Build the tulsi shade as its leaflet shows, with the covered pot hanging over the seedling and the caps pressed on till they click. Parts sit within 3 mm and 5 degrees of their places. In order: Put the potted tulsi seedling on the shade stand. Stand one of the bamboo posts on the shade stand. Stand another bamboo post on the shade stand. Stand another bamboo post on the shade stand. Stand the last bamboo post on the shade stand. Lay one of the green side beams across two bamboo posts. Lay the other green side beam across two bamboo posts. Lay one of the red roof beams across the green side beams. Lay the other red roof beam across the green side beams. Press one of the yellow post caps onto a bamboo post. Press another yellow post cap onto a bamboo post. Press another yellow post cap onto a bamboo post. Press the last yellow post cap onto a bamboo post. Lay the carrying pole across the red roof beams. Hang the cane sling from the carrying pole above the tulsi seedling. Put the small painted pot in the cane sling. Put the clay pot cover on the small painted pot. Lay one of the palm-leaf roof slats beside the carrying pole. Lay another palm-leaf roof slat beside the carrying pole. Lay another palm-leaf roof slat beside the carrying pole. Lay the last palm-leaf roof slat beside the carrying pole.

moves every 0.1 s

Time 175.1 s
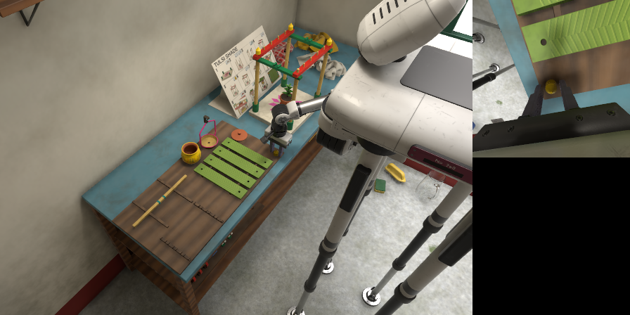C550 R545797506502600501420501560033e630710507

hold
hold
R500499500500500500467
hold
R500500500
hold
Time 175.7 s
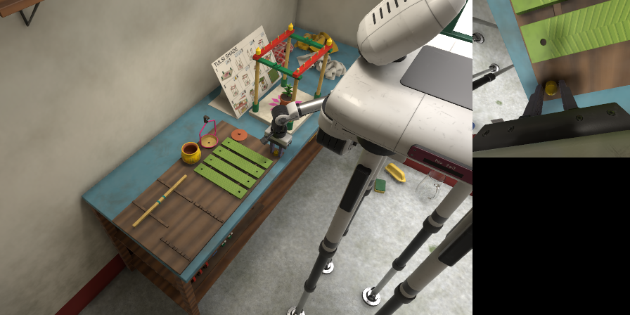C550 R545798506502600501420501560023e630710507

hold
hold
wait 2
R500486501e503495499
R501470502e506485499
R504455506e508474498
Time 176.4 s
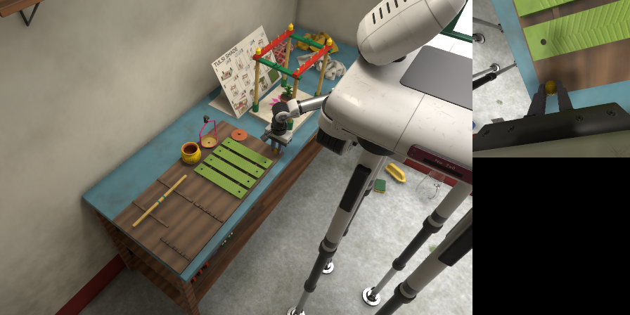C550 R545792506501600501420501560021e631708506

R506447510e510469496
R508442514e512467493
R509440516
R509439518500501500500
R509439518
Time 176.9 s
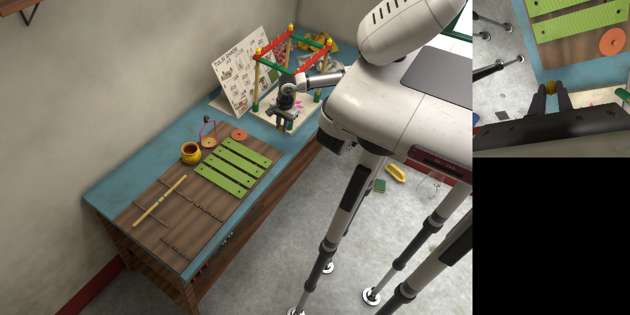C550 R548762513501600501420500560021e637690503

R509438518
R509438518
R509438518e503474491
R509438518500501499500e500476493
R509438519e498475494
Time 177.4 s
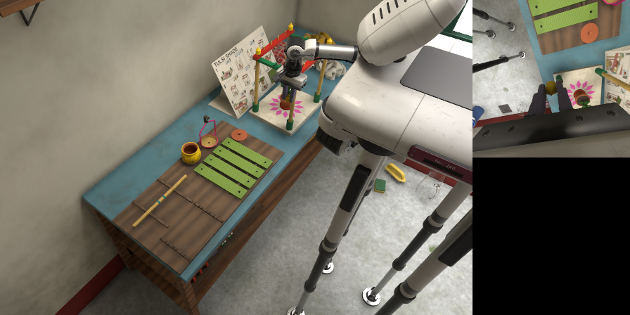C550 R552732521500600501420500560021e640675497

R509439520499501500500
R512444526499501500500
R515454532500502500500
R516471536
R515489534500502500500
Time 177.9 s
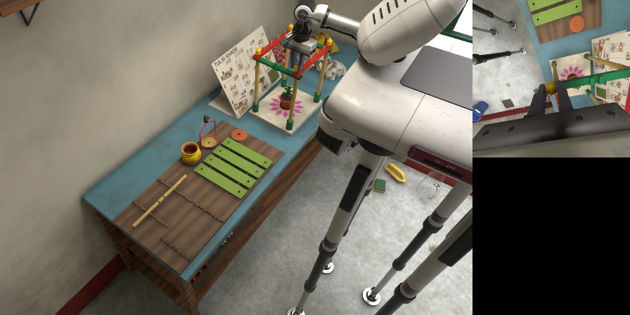C550 R559703536500600500422500562021e638666496

R510504523
R505512511
R502511504
R501506501
hold
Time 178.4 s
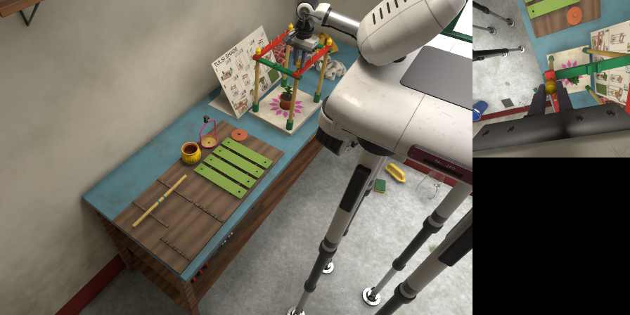C550 R562706542500600500423500563021e638668497

hold
hold
R500501500
R500502500
R500503500
R500503500
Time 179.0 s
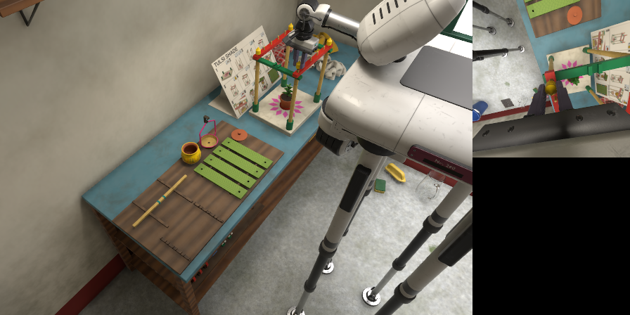C550 R562707542500600500423500563021e638669497

R500503500
R500504500
R500505500
R500505500
R500504500
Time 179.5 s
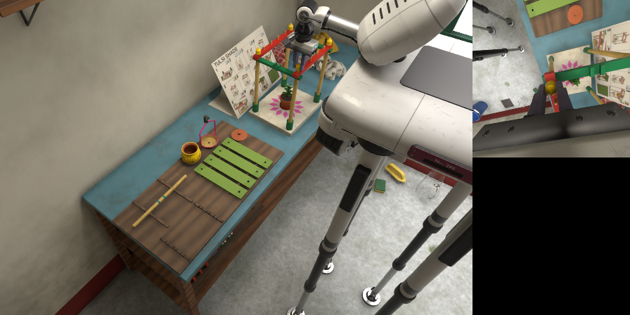C550 R562709542500600500423500563021e639670497

R500504500
R500504500
R500504500
R500504500
R500505500
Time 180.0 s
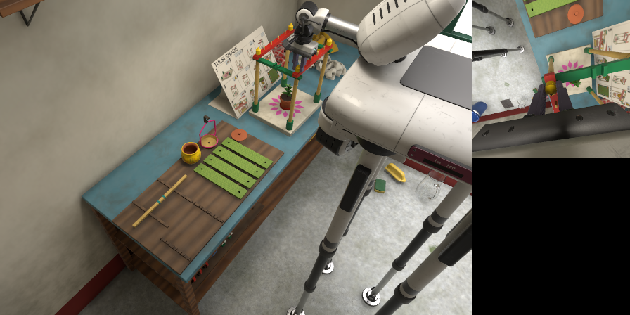C550 R562712542500600500423500563021e639671497

R500504500
hold
hold
R500500500
hold
hold
hold
R500501500500500500519
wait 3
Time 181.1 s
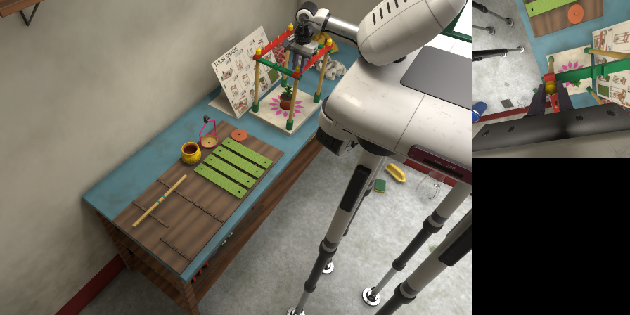C550 R562712542500600500423500563029e639671497

hold
hold
R500495500
R500483500
R495476495500500500483
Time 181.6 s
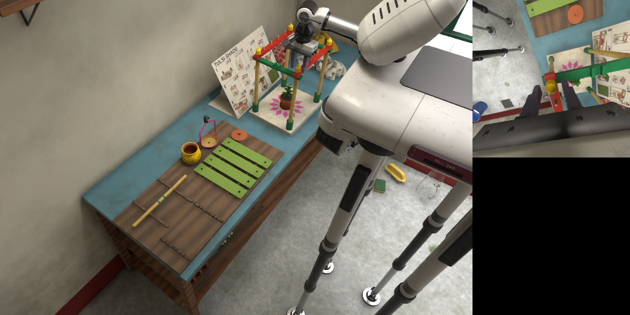C550 R562710542500600500423500563040e639669497

R484482484
R473496473500499500500
R463512464
R458523460500499500500
R455527460500499500500
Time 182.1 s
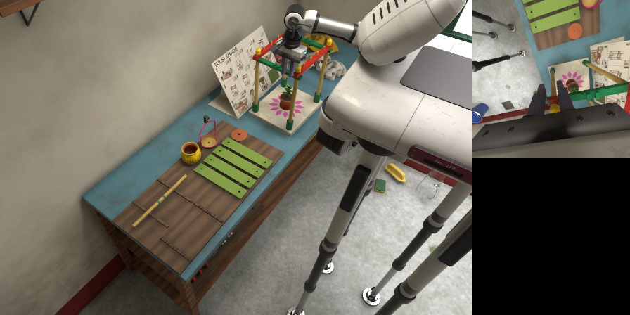C550 R547709528501600500422500563023e633666501

R454527462
R453527464
R452528466
R451528466499499501500
R451527466
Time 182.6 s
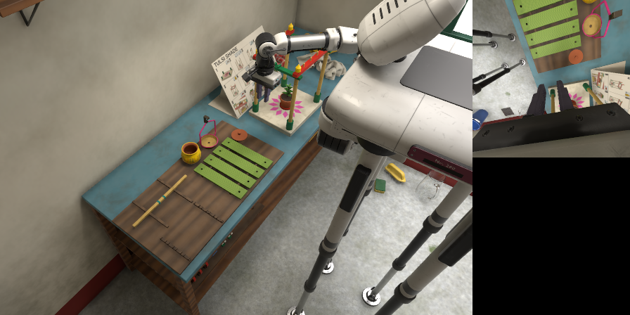C550 R523724509501600500421500562023e613666513

R452527466
R452527466
R451527466
R451527467
R451528467500499500500
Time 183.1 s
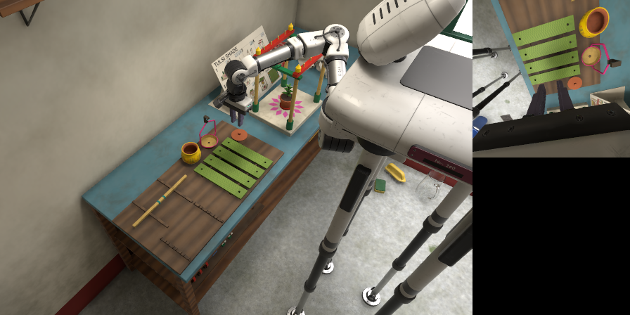C550 R497738491501600500421500561023e582668521

R451528467
R451528467
R451527466
R451527466
R450528467
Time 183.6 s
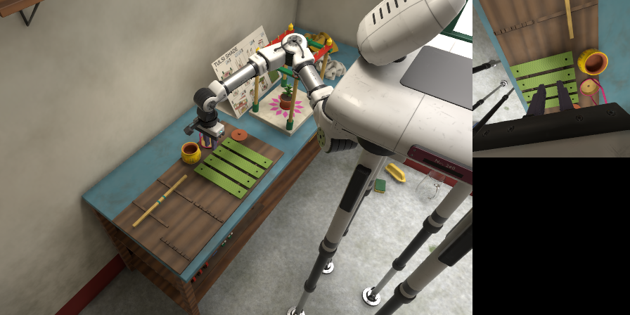C550 R472753472501600501421500561023e548676518

R450528467
R450528467
R450528467
R450528467500499501500
R450528467
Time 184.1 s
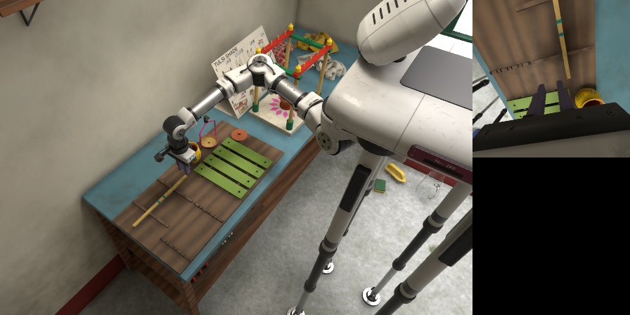C550 R446768454501600501420501560023e519687503

R450527467
R450527468
R453527470
R459526474
R469524480
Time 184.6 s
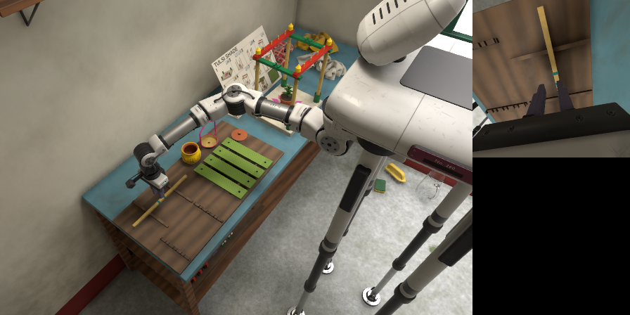C550 R423782437501600501420501560023e499700479

R482521490
R492517497
R497510501
R499504501
hold
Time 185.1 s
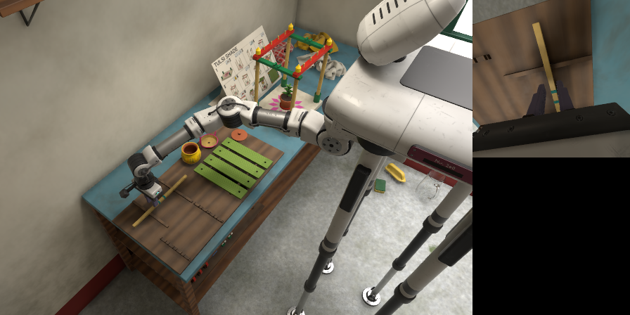C550 R418789434500600501420500560023e496705472

hold
R500500500
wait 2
R500509500
R500518500501499500500
R500521500
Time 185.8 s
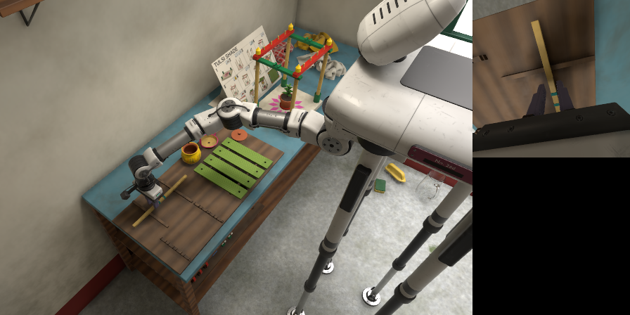C550 R418793434501600501420500560023e496707471

R499517500500500501500
R500510500
R500504500
hold
R500500500500500500477
hold
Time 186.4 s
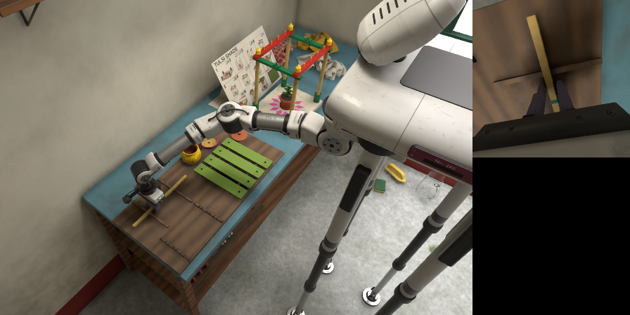C550 R418797434500600501420499560023e496709470

hold
hold
hold
hold
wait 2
R502485501
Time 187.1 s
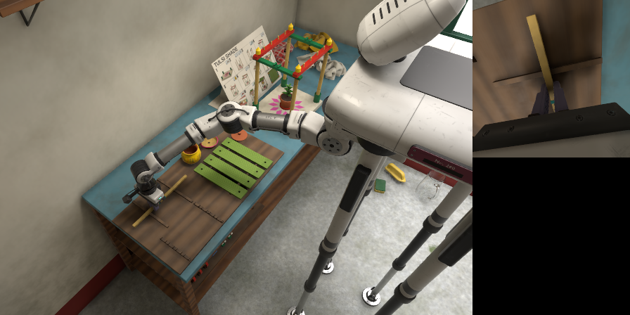C550 R418797434500600501420499560011e496709470

R506470505
R517461516
R530461527
R538462535500500500500
R542464538
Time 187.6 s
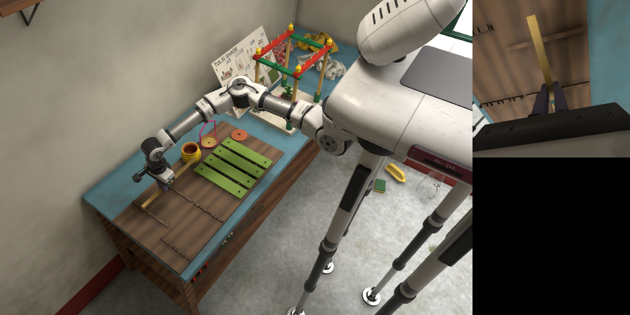C550 R430777446498600501420498560011e505696488

R543465539
R543464539501500499500
R543464539
R543464539500500500500
R543464539
